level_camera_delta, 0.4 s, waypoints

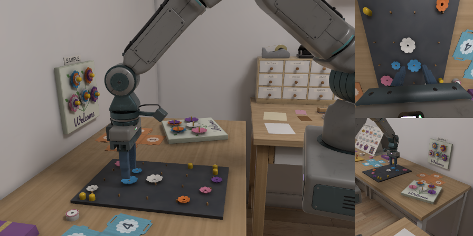R -128 329 677, -1 100 0, -12 0 -99, 45. Base. Camera 1175, -1 28 96, 100 2 0

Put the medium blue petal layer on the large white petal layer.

R499521499 B500500500
